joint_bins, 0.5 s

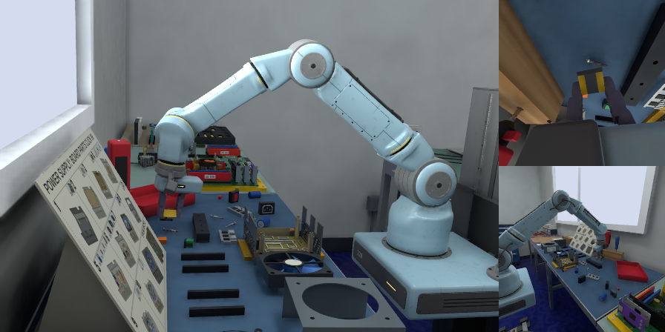R joints -1 45 -7 82 -7 53 53, 683 -38 55, 14 -1 -99, -96 -24 -14, 29. Torso joints 458. Base. Camera 693 1067 411, -18 -96 -21, -98 17 6

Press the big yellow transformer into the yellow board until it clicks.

158 129 166 129 168 151 104 0 128 128 128 128
